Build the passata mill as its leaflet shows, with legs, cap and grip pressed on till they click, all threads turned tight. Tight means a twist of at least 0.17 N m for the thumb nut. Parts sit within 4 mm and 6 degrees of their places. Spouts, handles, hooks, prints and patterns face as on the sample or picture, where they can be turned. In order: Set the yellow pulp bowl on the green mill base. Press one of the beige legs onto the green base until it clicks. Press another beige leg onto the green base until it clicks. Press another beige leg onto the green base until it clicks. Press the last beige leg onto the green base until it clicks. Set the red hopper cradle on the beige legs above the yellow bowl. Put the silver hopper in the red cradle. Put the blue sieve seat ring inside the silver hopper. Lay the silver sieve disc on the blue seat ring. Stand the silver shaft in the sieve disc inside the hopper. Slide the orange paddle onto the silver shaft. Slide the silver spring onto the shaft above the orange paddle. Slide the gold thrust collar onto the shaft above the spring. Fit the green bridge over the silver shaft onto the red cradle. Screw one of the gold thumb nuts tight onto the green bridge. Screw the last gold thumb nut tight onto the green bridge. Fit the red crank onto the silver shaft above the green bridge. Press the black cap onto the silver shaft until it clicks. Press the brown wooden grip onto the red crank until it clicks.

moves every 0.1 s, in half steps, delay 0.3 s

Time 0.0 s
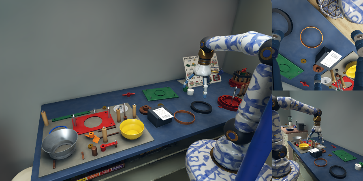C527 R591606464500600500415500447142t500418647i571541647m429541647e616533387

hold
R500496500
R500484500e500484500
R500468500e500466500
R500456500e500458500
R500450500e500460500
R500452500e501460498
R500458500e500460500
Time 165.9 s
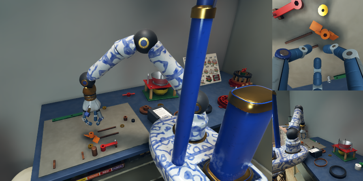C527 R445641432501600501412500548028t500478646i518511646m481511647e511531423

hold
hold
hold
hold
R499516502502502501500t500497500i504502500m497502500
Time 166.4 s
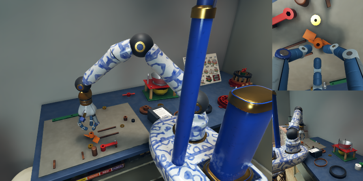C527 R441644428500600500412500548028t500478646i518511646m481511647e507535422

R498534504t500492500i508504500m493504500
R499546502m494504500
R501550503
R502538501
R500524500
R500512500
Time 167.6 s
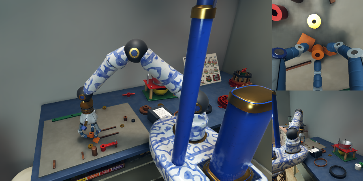C527 R441657429500600501413499549044t500470646i526515646m474515647e502541423

Rt500504500i497498500m505498500
Rt500504500i497498500m505498500
Rt500504500i497498500m505498500
Rt500504500i497498500m504497500
Rt500504501i497498501m504497500
Rt500504501i497498501m504497500
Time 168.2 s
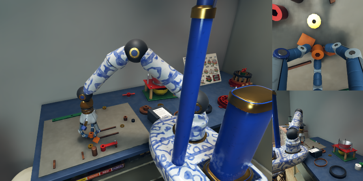C527 R441657429500600501413499549032t500476646i522512646m480512647e502541423

Rt500505500i496498500m505497500
Rt500501500i495497500m501500500
Rt500500499i495497499
Rt500514493i484491491m517490490
Rt500526485i472484479m530482477
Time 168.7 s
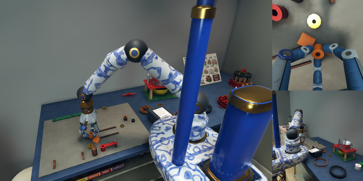C527 R441657429500600501413499549021t500482647i518510647m485509647e502540423

Rt500526485i472484478m531482476
Rt500525486i472484480
Ri473484480
Rm530482477
R500490500
R500476500
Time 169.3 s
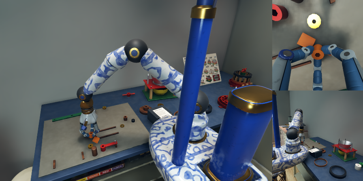C527 R441657429500600501413499549017t500483646i515509646m486508646e502541423

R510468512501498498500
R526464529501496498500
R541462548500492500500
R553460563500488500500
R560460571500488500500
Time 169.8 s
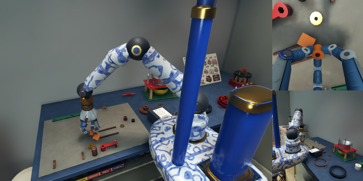C527 R442651431500600501412500548017t500484646i515509646m486508646e504538423

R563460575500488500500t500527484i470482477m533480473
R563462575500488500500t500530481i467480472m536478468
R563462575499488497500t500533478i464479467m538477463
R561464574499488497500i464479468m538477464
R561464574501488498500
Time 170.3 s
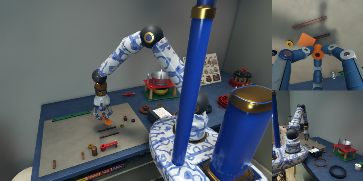C527 R458640449499600501408499538017t500484646i515508646m487508646e518528430

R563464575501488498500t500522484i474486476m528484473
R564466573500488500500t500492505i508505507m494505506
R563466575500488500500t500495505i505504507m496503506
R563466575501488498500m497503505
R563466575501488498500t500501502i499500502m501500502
